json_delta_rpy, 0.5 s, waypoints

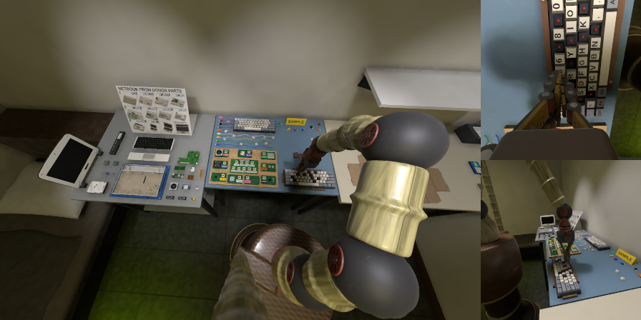R 523 77 53, 0 0 -100, -91 -41 0, 0. Base. Camera 34 222 919, 40 21 -89, 46 -89 0

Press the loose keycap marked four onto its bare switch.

{"arm": {"position": {"x": -0.8, "y": -0.1, "z": -12.6}, "rotation": {"roll": 0.1, "pitch": -0.1, "yaw": 0.0}}, "base": {"forward": 0.1, "left": 0.0, "turn_left": 0.0}}
